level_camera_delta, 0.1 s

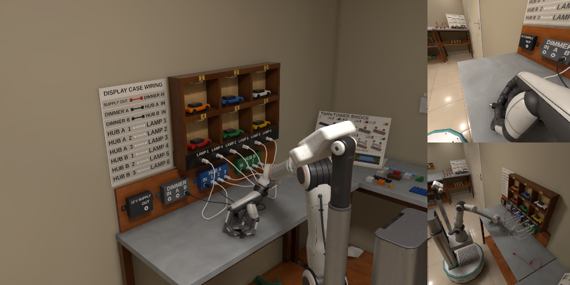R 83 837 1327, -4 86 -50, -100 0 7, 0, tips 25 52 154, 26 83 156, 9 62 104, -14 57 93, -31 55 84. Base. Camera 835, -1 31 95, 100 4 0

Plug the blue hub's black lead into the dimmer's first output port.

R500500500500500500500t501506497i501494497m500499495r500500497l501501496
